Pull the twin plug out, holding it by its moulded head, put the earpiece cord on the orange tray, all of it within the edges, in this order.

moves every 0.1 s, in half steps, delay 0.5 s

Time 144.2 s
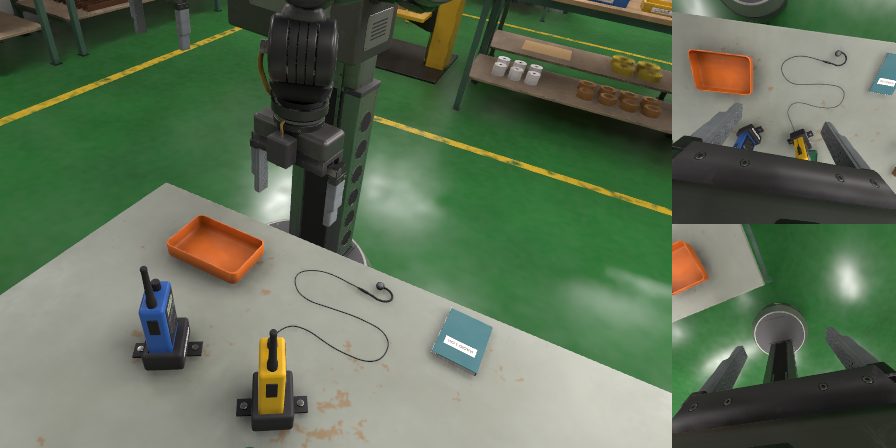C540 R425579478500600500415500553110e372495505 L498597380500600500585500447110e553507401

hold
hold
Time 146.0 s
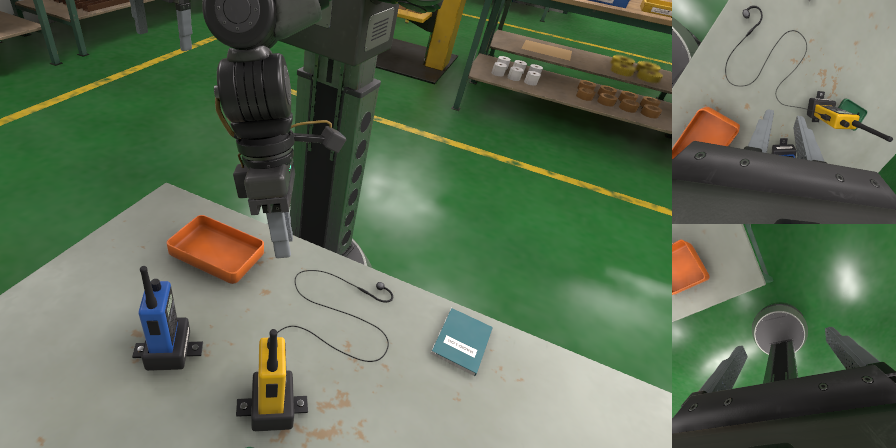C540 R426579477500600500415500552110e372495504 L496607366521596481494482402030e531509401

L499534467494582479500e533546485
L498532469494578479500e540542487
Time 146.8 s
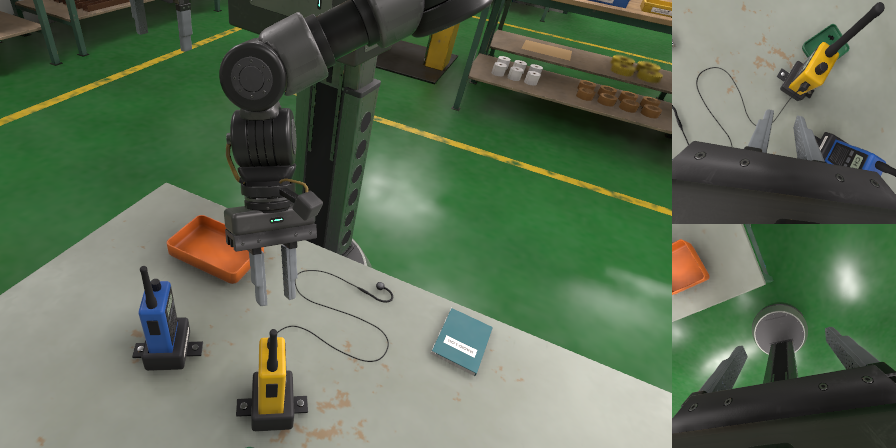C540 R426579477500600500415500552110e372495504 L495619354512588455408493462030e535523397

L500500500
hold
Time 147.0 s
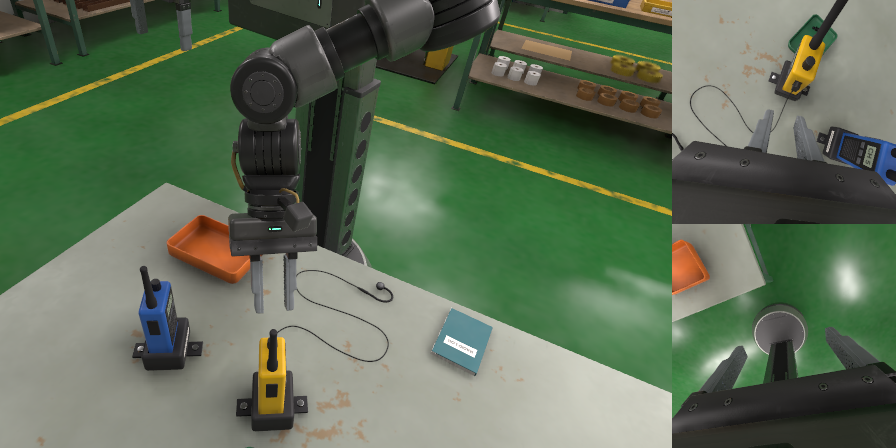C540 R426579477500600500415500552110e372495504 L495622351508587451402499482030e539528396

hold
L502510479
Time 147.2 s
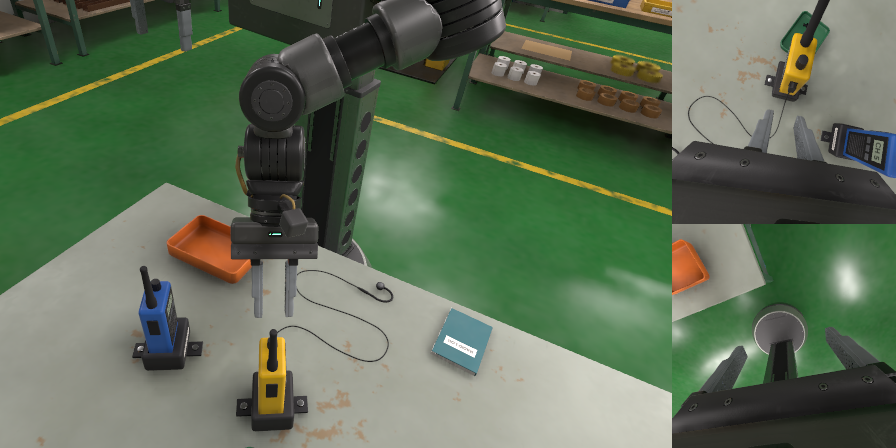C540 R426579477500600500415500552110e372495504 L494622351506587451401500488030e540529395

L503522460
L506526445
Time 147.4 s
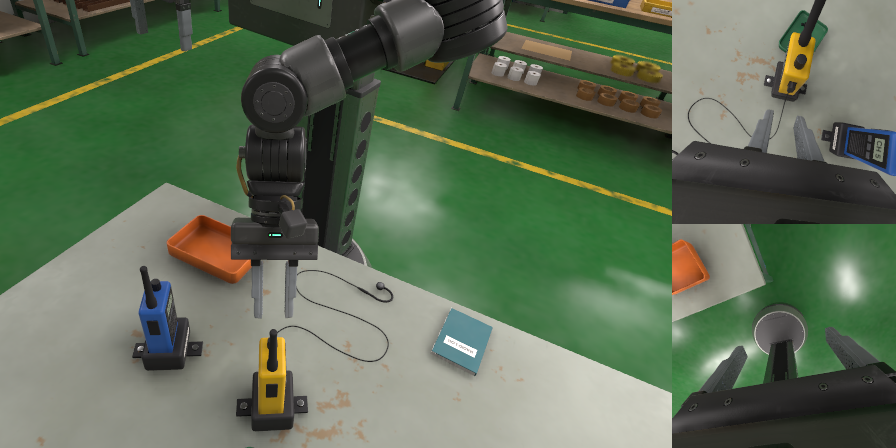C540 R426579477500600500415500552110e372495504 L494622351506587450401500488030e541530395

L504520445500500500470
L504508462
hold
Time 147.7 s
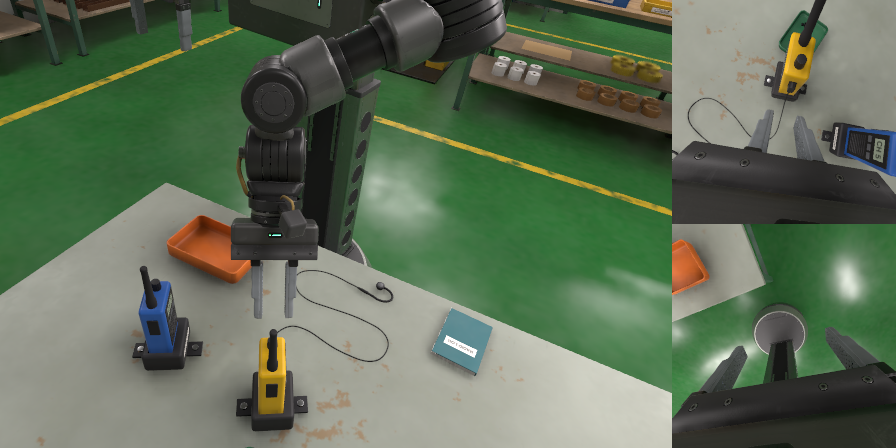C540 R426579477500600500415500552110e372495504 L494622351506587450401500488030e541530395

L499498498
hold
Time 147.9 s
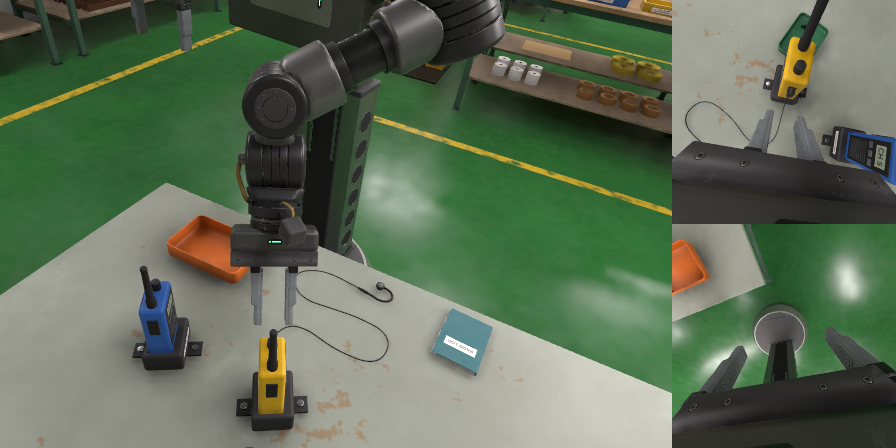C540 R426579478500600500415500552110e372495504 L495624347506587450401500488030e540531395

hold
hold
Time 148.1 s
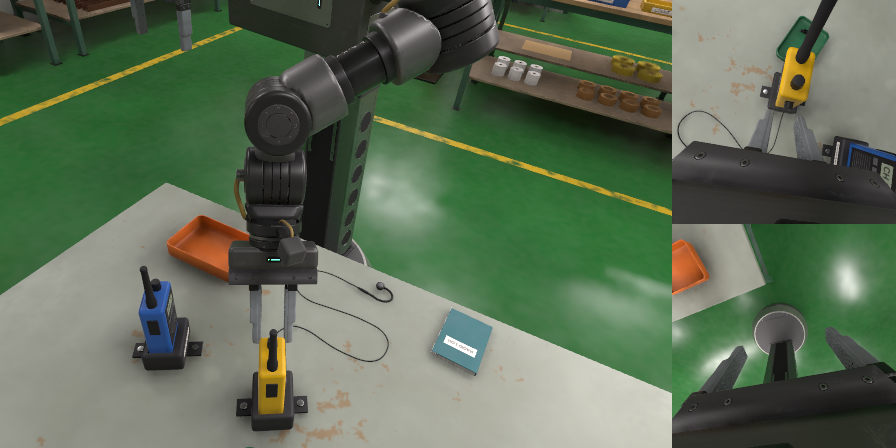C540 R426579477500600500415500552110e372495504 L495627341506587451401500488030e539534395

L501500502
L501500504
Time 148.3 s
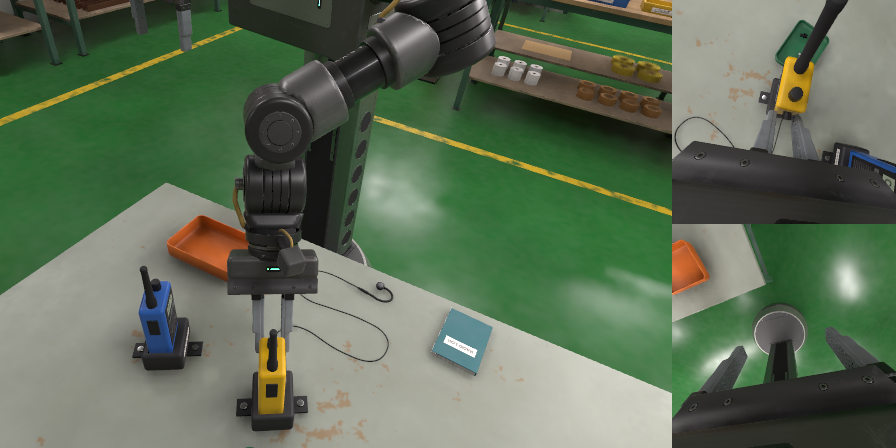C540 R426579477500600500415500552110e372495504 L495627340506587451401500488015e539534395

L499500513
L499500521
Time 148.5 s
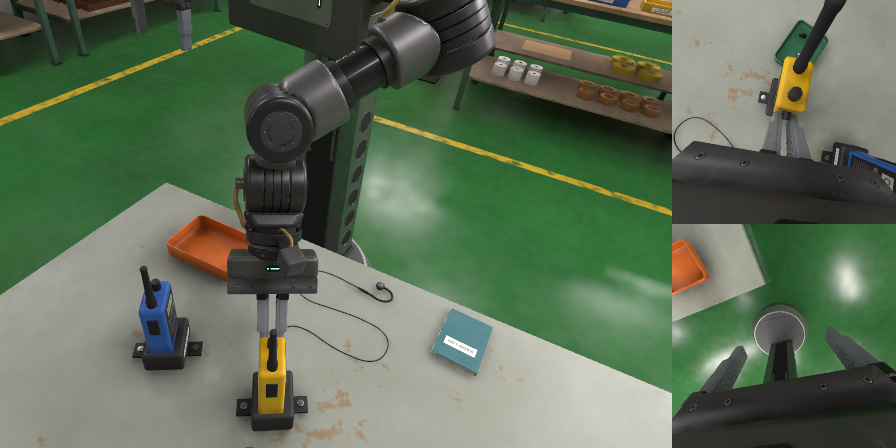C540 R426579477500600500415500552110e372495504 L495627340506587451401500488008e539534395

L497500534
L494498547
L491484556
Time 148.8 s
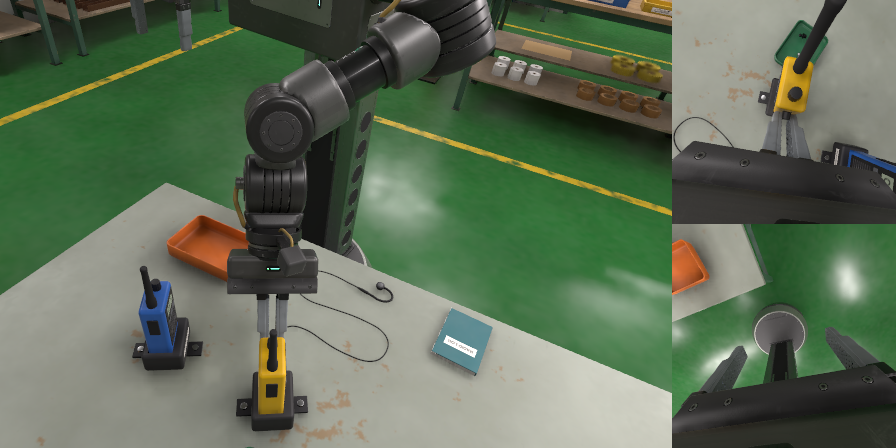C540 R426579477500600500415500552110e372495504 L495627340506587450401500488008e539534395

L485464558
L477438568502496501500e491448506
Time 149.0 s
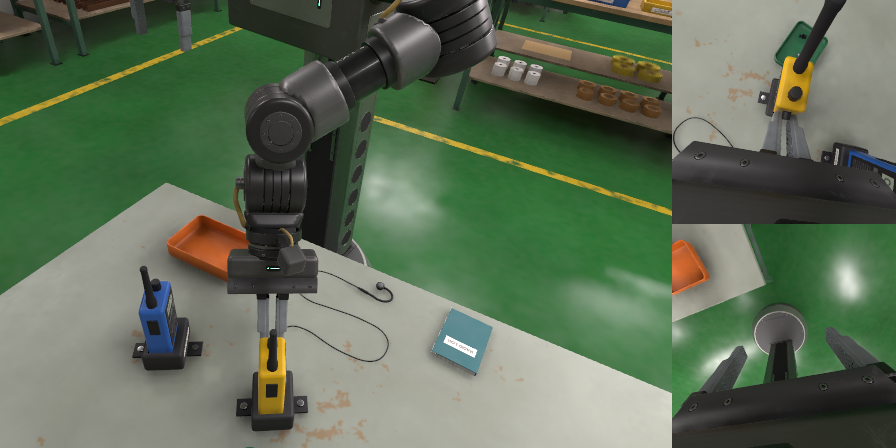C540 R426579477500600500415500552110e372495504 L495627340506586450401500488008e539534395

L470418579504494501500
L462390589504494501500e466408520
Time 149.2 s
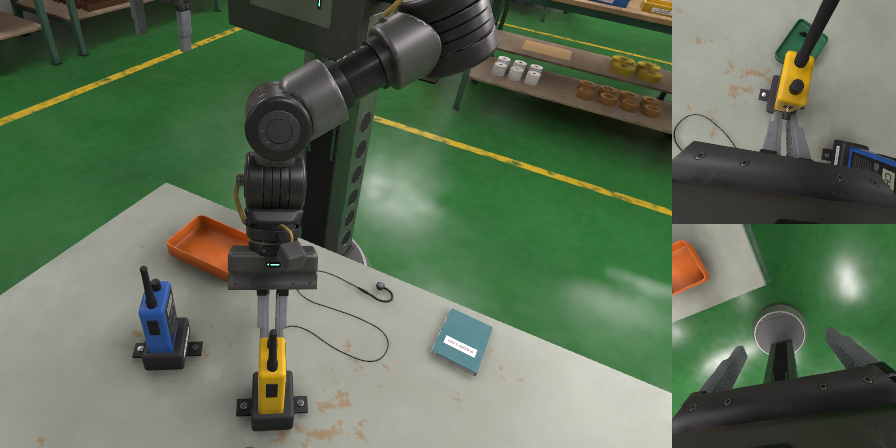C540 R426579477500600500415500552110e372495504 L495627343506586450401500488008e540534395

L455372593506494498500e451378534
L456360589504492499500e445356550
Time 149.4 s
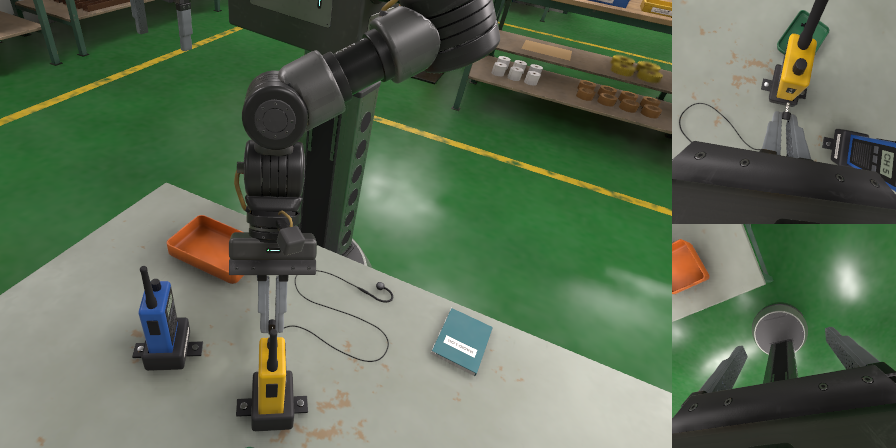C540 R426579478500600500415500552110e372495504 L494625349506586450401500488008e540533395

L461364583506492498500e450358561
L467384577506492500500e462376564
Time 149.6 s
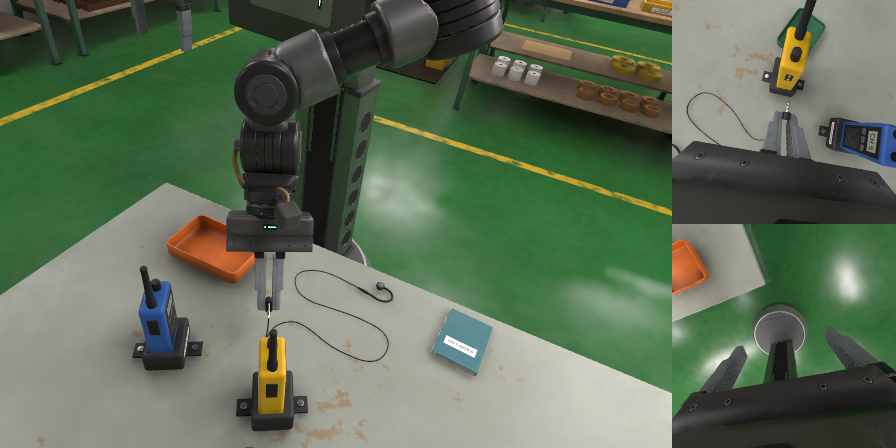C540 R426579477500600500415500552110e372495504 L492619355506587451401499487008e540529395

L472402572506492500500e467398563
L471418568506492500500e468418558
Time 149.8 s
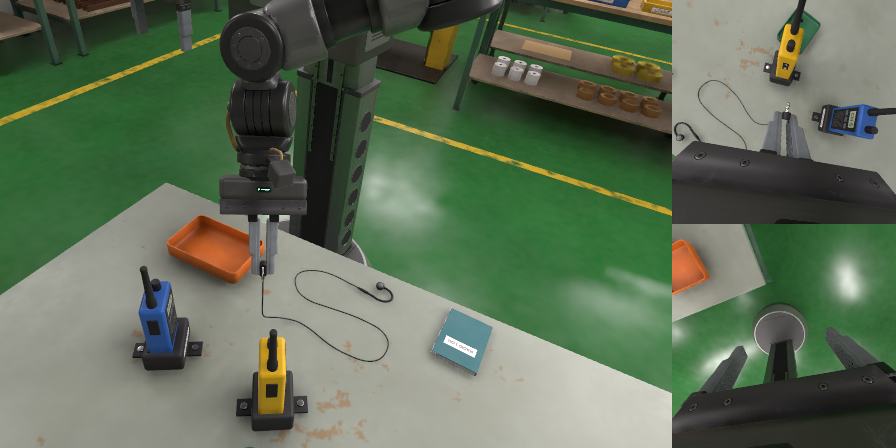C540 R426579477500600500415500552110e372495504 L488609363506587452401499486008e538522397

L463422570504494501500e464422566
L448416576504494501500e456424572
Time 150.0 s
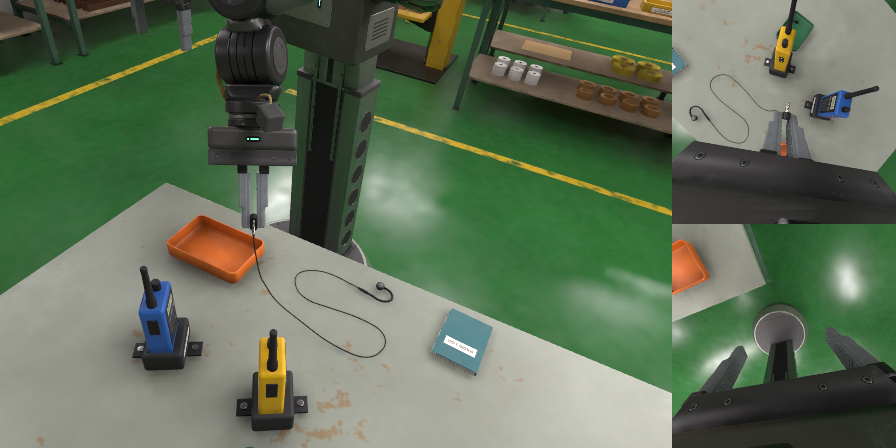C540 R426579477500600500415500552110e372495504 L483593373508588453402499483008e530502404

L437406580504494499500e447422587
L433406574504494499500e448428589
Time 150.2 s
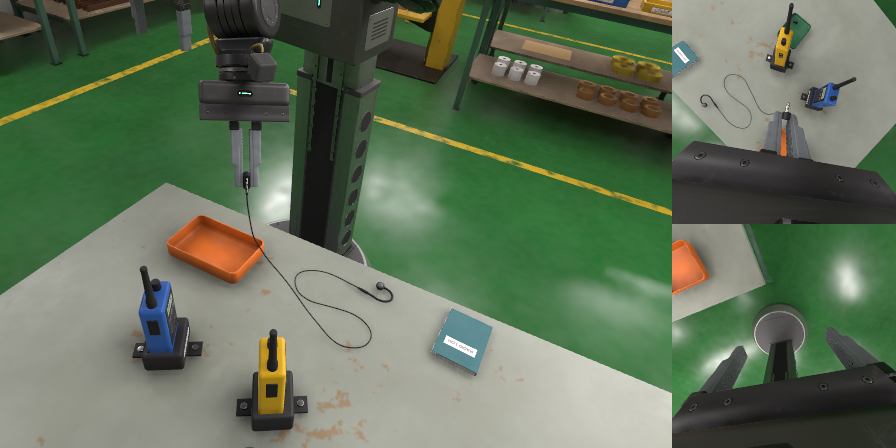C540 R426579477500600500415500552110e372495504 L481586378508589455402499481008e529497407

L442422561e457446578
L465454539e477470546
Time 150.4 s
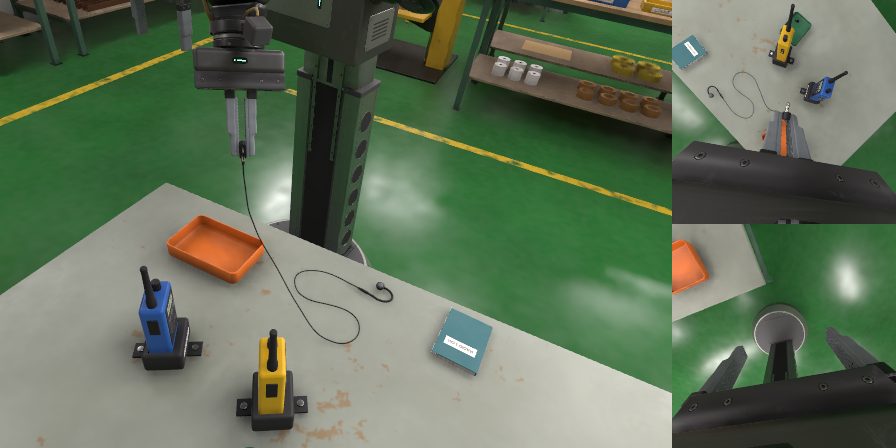C540 R426579477500600500415500552110e372495504 L479578384509589456402499478008e526489412

L485480514
L500498500
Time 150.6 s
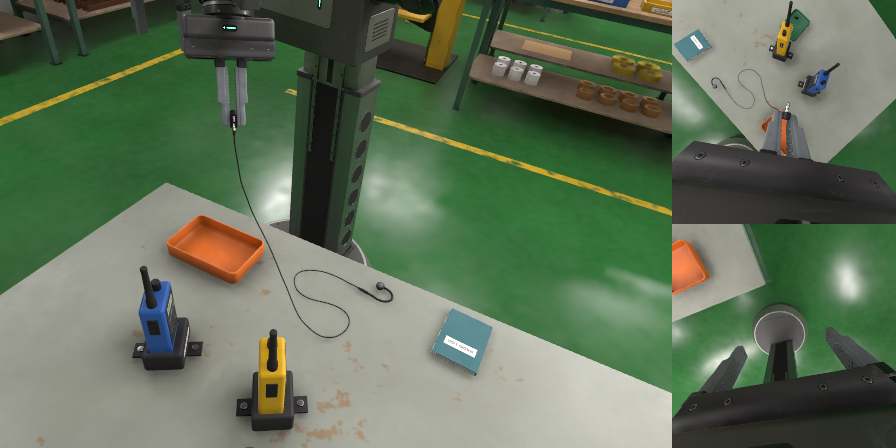C540 R426579477500600500415500552110e372495504 L474570392509590457403499477008e523482419

hold
hold
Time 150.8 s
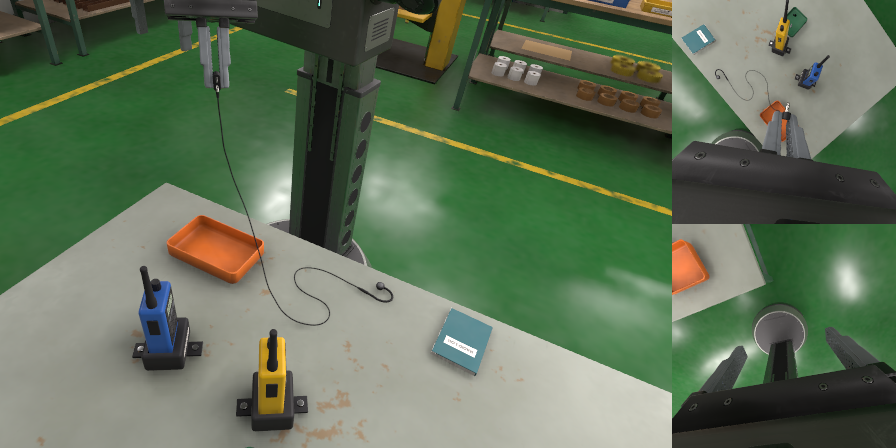C540 R426579477500600500415500552110e372495504 L468562398511590458403500475008e517474427

hold
hold
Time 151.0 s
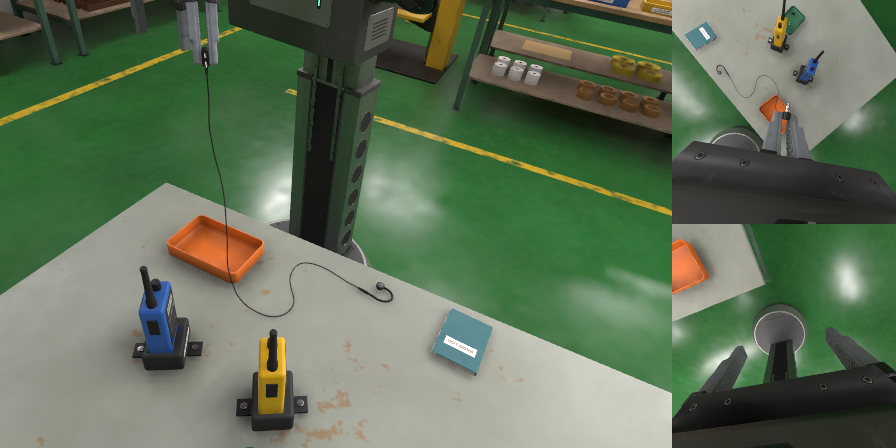C540 R425579478500600500415500552110e372495504 L465558402511590459403500475008e514471433

hold
hold
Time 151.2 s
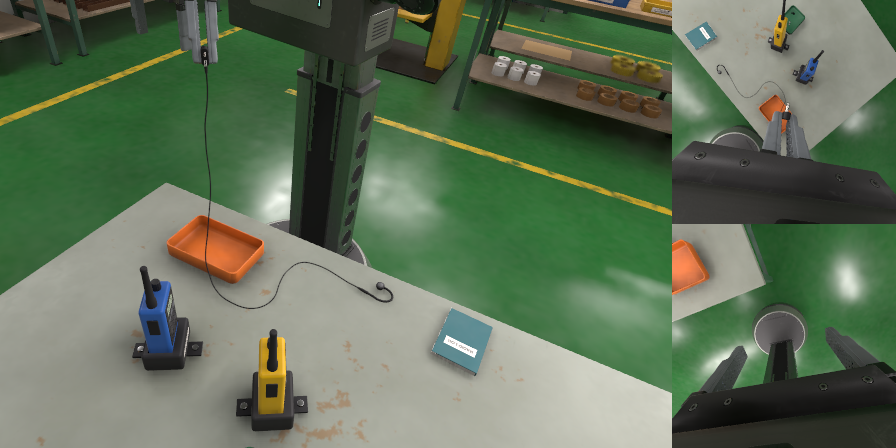C540 R426579477500600500415500552110e372495504 L465558402511590459403500475008e514471433

hold
hold
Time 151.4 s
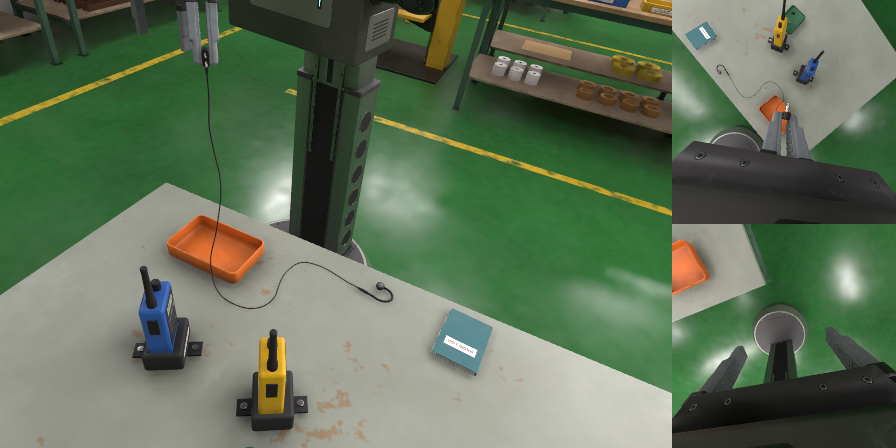C540 R426579477500600500415500552110e372495504 L465558402511590459403500475008e514471433

L491514519
L482532540
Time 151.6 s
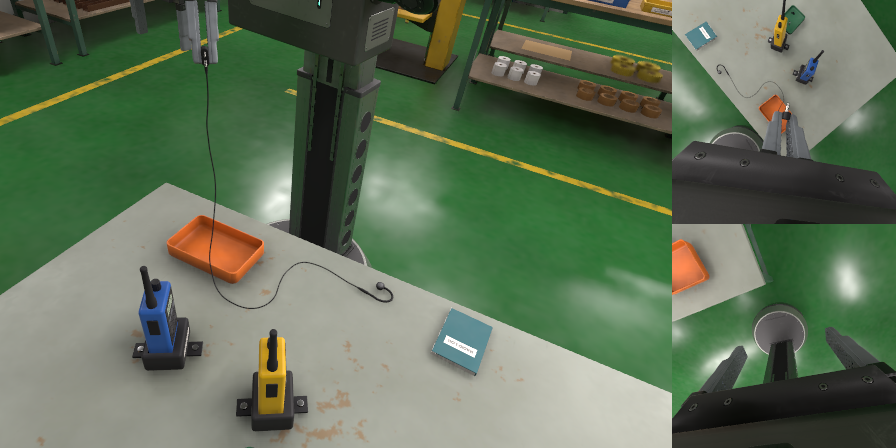C540 R426579478500600500415500552110e372495504 L465557402511590459403500475008e514471433

L471556560500498500500
L466572565
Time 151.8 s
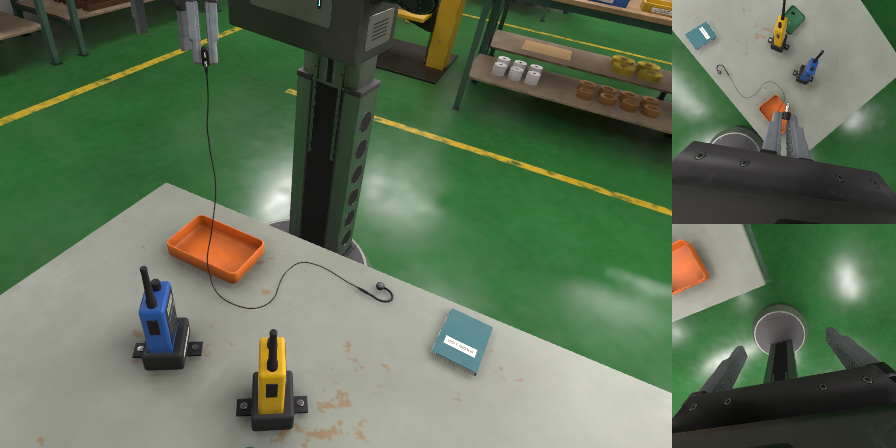C540 R426579477500600500415500552110e372495504 L465558402511590459403500475008e514471433

L463586556502498501500
L471596537502498501500e437552490
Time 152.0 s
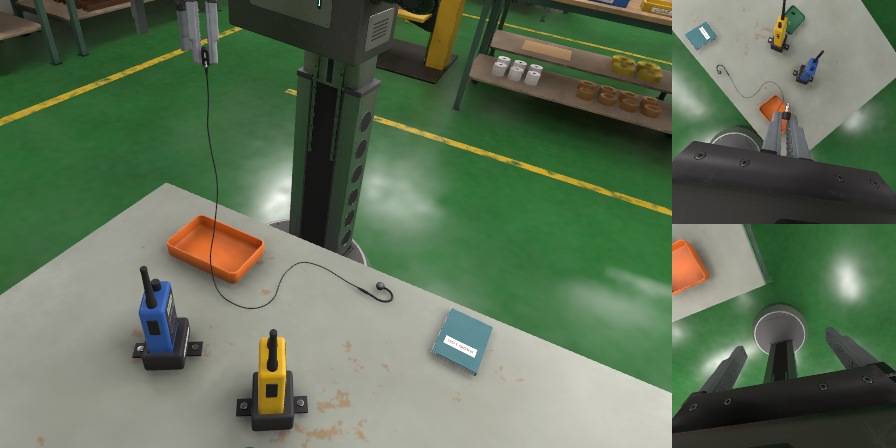C540 R426579477500600500415500552110e372495504 L465558402511590459403500475008e514471433

L486604510e451560478
L505610488500498500500e464566466
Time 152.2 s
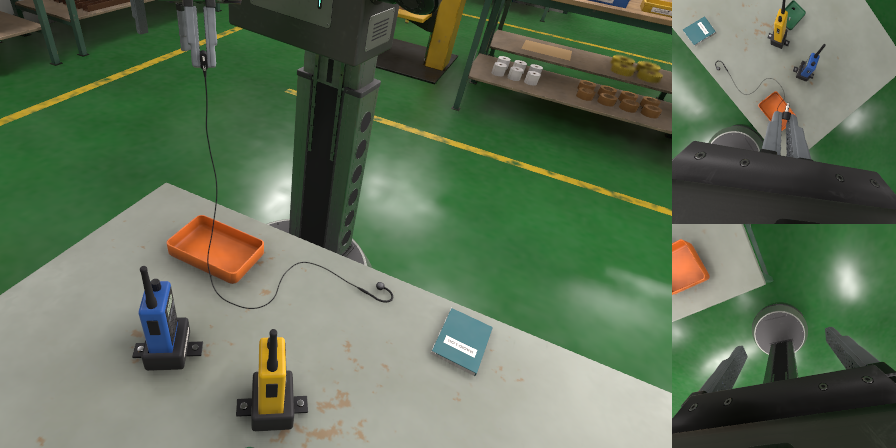C540 R426579477500600500415500552110e372495504 L463561406511590459403500475008e512472433

L532612464500498500500e490572447
L552610446501498502500e511570435
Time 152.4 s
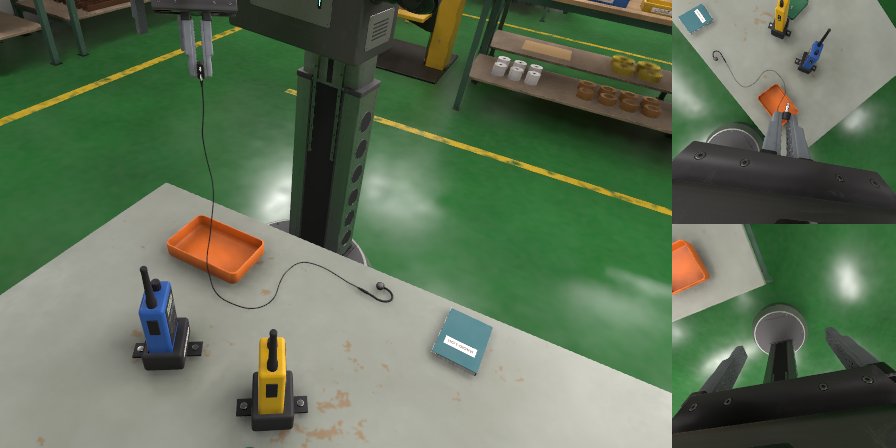C540 R426579477500600500415500552110e372495504 L458570413511590459404500474008e503477433

L567604434502496501500e532570427
L570600431e548584416
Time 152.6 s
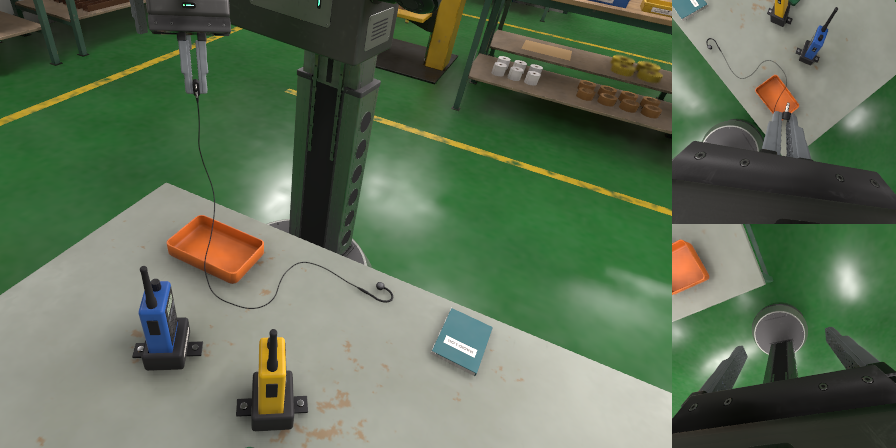C540 R426579477500600500415500552110e372495504 L457577415511591459404500473008e501479433

L559592436e544588428
L541588445500498500500e537592438
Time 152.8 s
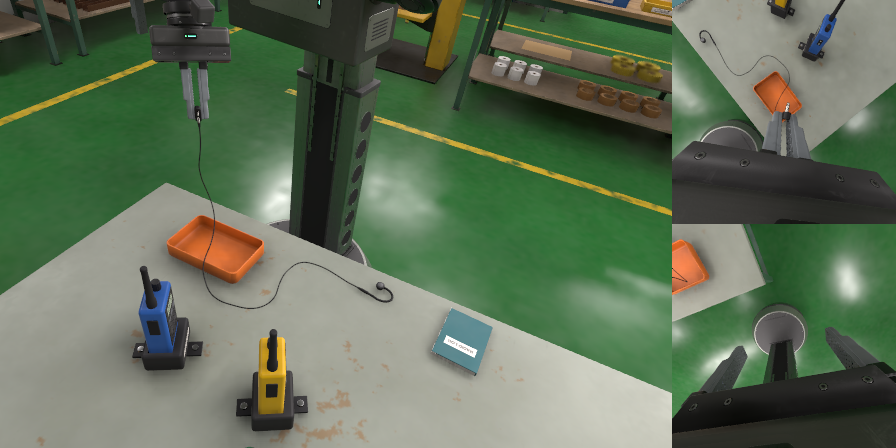C540 R426579477500600500415500552110e372495504 L457588414512591460404500473008e497485430

L516586460e517592456
L498588478498496501500
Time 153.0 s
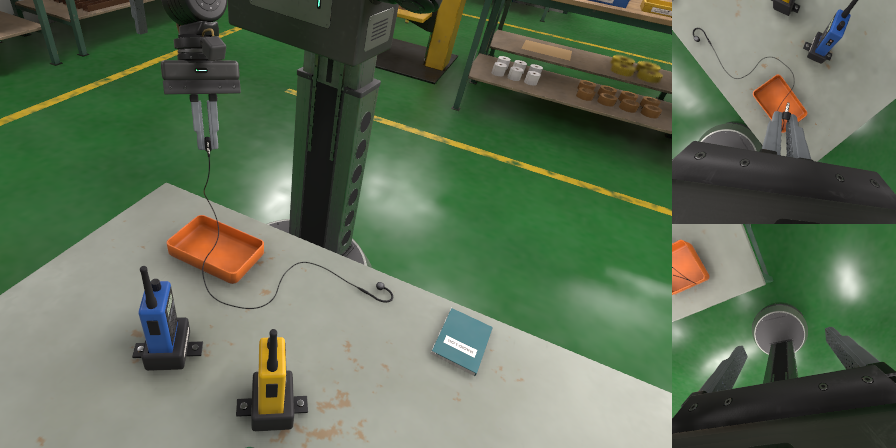C540 R426579477500600500415500552110e372495504 L464601407512591460404500471008e498495421

L481596499
L469600517e461596500
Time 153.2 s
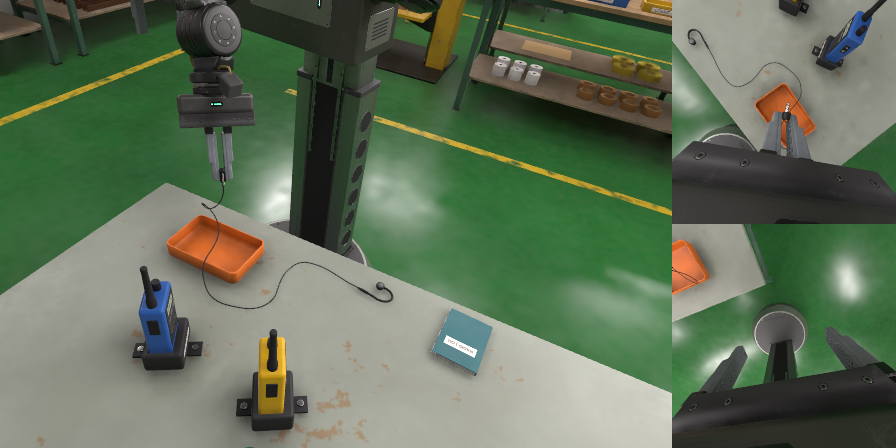C540 R426579477500600500415500552110e372495504 L470609400512591461404500471008e503504413

L466594526500500500500e466598503
L471576524
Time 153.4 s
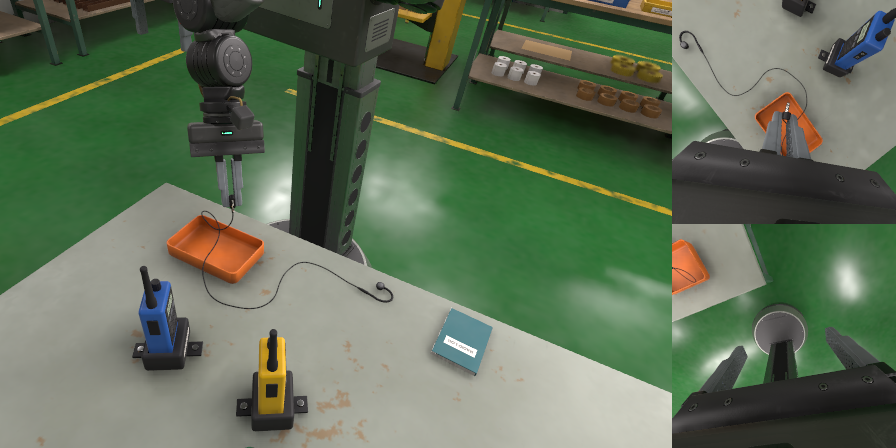C540 R426579477500600500415500552110e372495504 L472616397512591461405500470008e504508411

L483544515
L494516508
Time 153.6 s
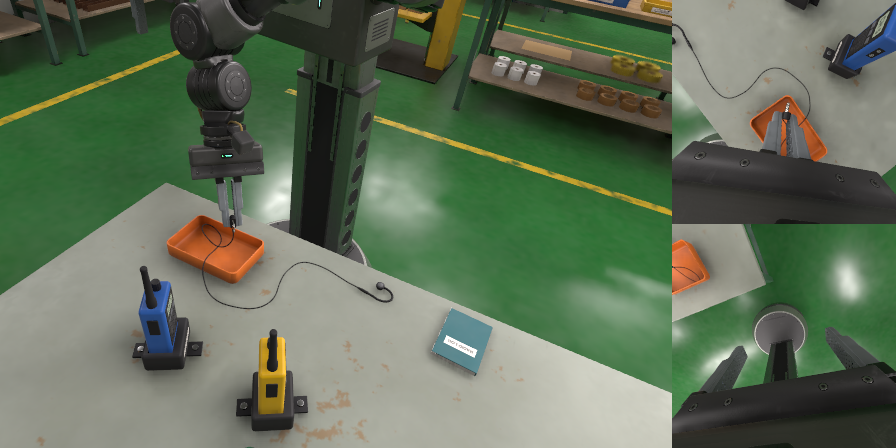C540 R426579477500600500415500552110e372495504 L472624395513591461405500469008e505517408

L499502504
hold
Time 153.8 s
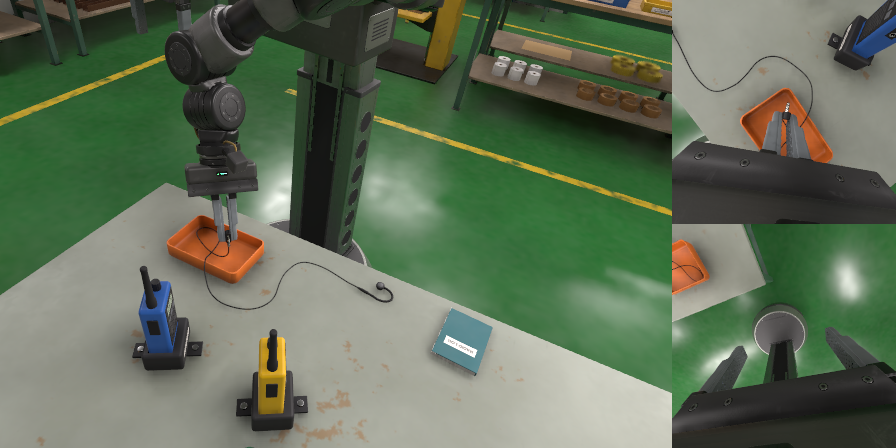C540 R426579477500600500415500552110e372495504 L469633397513591461405500469008e501525408

hold
L500500500500498500514
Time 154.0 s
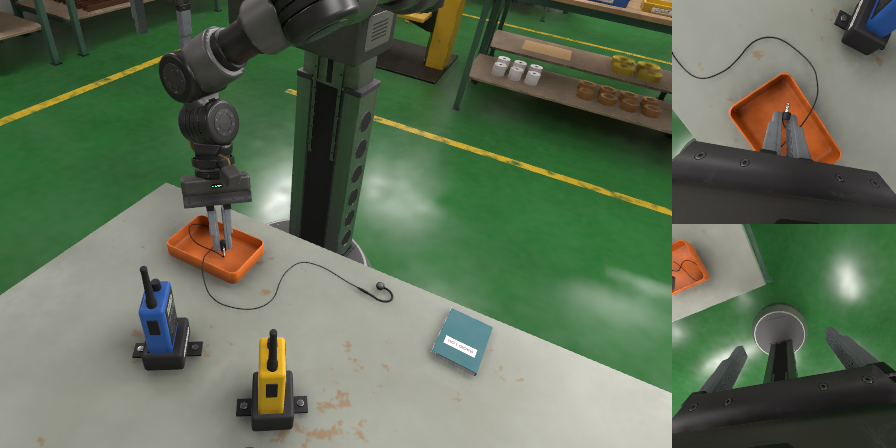C540 R426579477500600500415500552110e372495504 L466640399513591461405501468008e498534408

hold
hold
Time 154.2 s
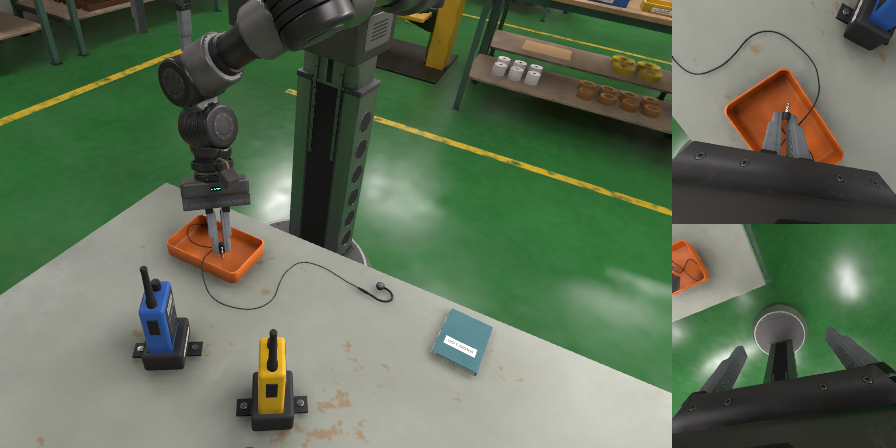C540 R426579477500600500415500552110e372495504 L466641399513591461405500468008e497536409

hold
L500488500
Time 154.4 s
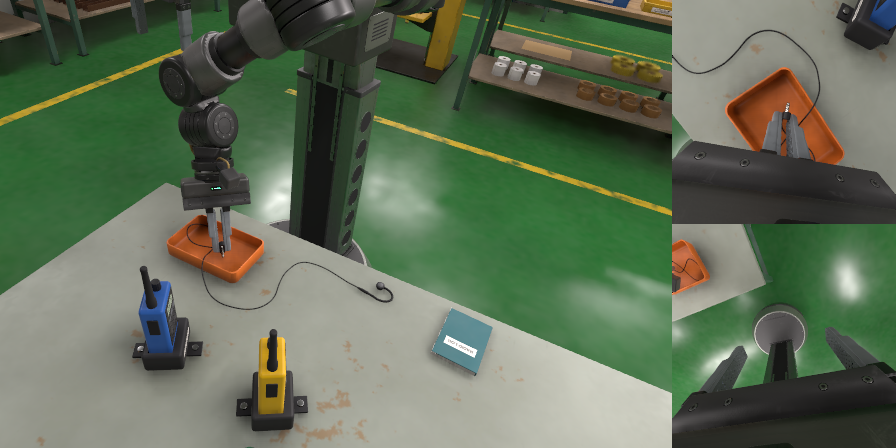C540 R426579477500600500415500552110e372495504 L466641400513591461405500468008e497536409

L500466500
L510440497503496503500
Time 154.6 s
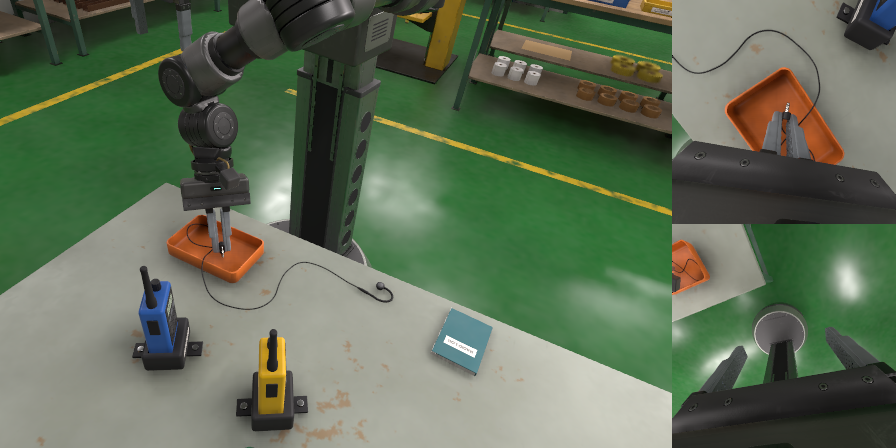C540 R426579477500600500415500552110e372495504 L466641399513591461405500468015e497536409

L530422496508488506500
L561422489511478509532
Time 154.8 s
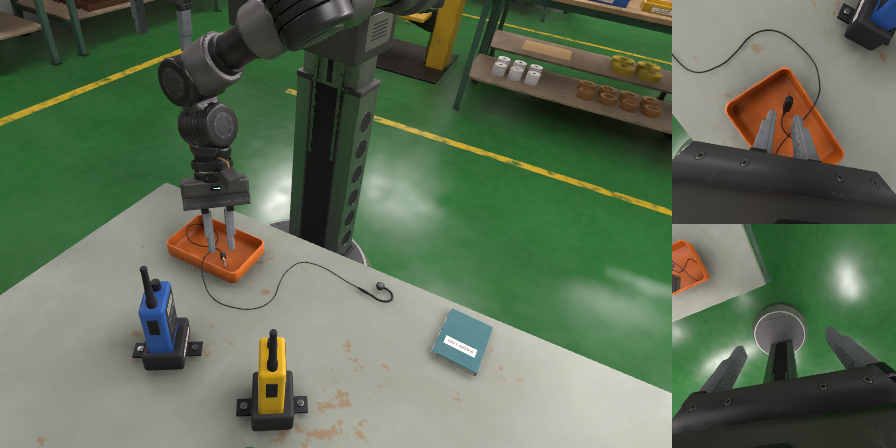C540 R426579477500600500415500552110e372495504 L466641400513591461405500468022e496536409

L593436485513472511500
L615458481515470510500e639458456
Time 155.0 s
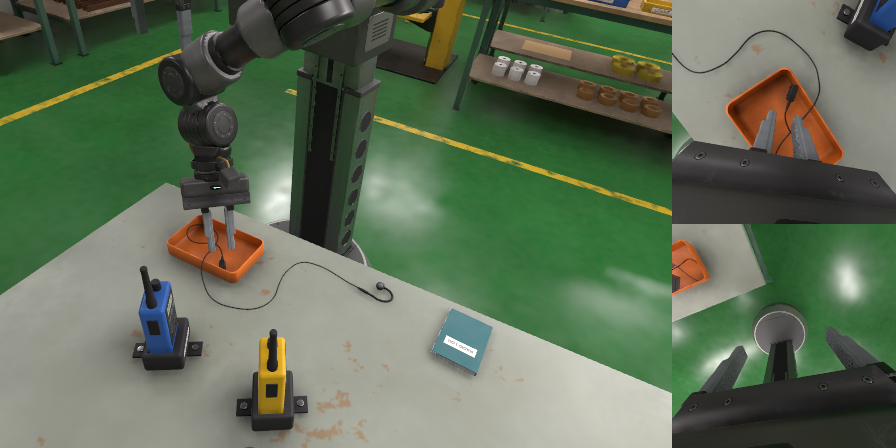C540 R426579477500600500415500552110e372495504 L466640399513591461405500468022e497536409

L625474478516470512500e650470463
L629486477516470512500
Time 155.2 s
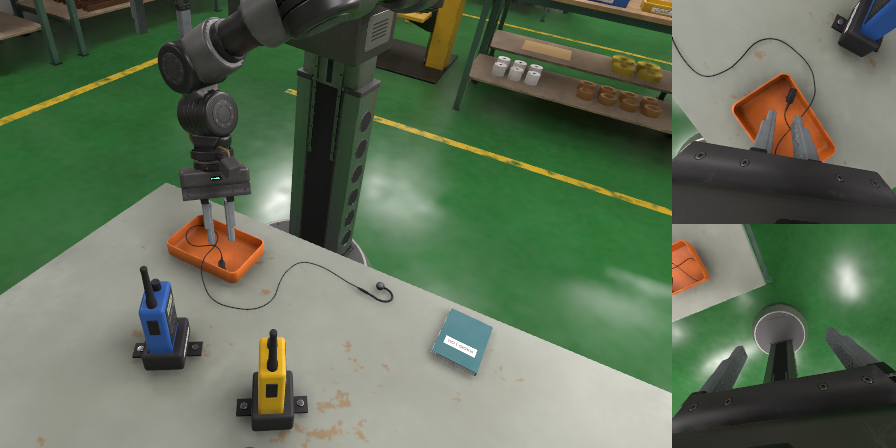C540 R425579477500600500415500552110e372495504 L467634399513592462406499466022e498532408

L629496479515470510500
L629504477515470510500
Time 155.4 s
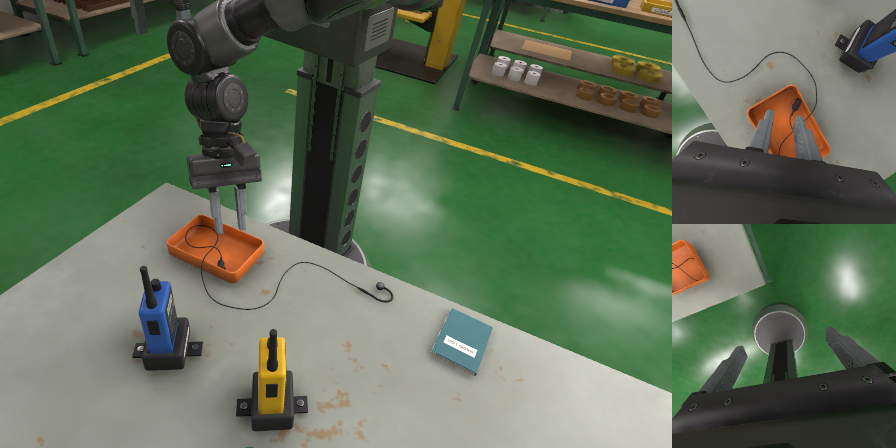C540 R425579478500600500415500552110e372495504 L473627398513593466409498459035e505526405

L629514477515470510500
L627522478516470512500e666540515
